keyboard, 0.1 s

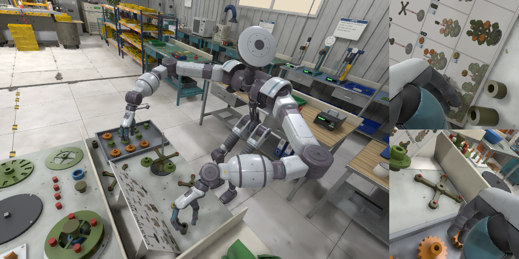R -342 770 953, 1 100 -2, -30 -2 -95, 40, tips 22 28 153, 34 89 155, 9 88 154. L 62 793 411, 16 87 -46, 94 0 34, 42, tips 21 -27 153, 34 -89 155, 9 -89 154. Base. Camera 1643, 7 57 82, 99 -12 0

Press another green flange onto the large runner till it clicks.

R> a14 f5 w18 e3
